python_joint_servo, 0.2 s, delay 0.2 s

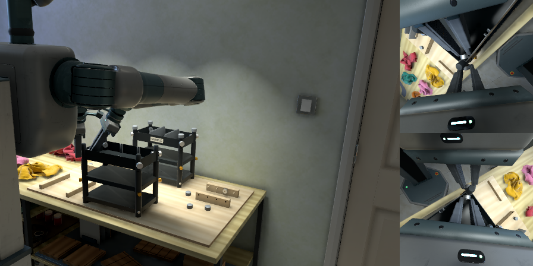R joints 84 13 -104 101 102 -51 -61, 458 134 1028, -28 44 -85, 65 74 17, 19. L joints 82 30 -105 141 65 -103 71, 414 172 1027, 22 26 -94, -62 -70 -34, 22. Torso joints 867. Base. Camera -626 -879 1511, 87 41 -26, 44 -90 5
right.servo_j([1.474, 0.230, -1.808, 1.769, 1.787, -0.894, -1.061])
right.gripper.move(0.019)
left.servo_j([1.437, 0.516, -1.838, 2.453, 1.127, -1.789, 1.246])
left.gripper.move(0.022)
torso.move(0.867)
base.move(0.000, 0.000, 0.000)

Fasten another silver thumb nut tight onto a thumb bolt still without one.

right.servo_j([1.474, 0.212, -1.804, 1.743, 1.822, -0.922, -1.062])
right.gripper.move(0.000)
left.servo_j([1.437, 0.517, -1.835, 2.458, 1.124, -1.786, 1.248])
left.gripper.move(0.000)
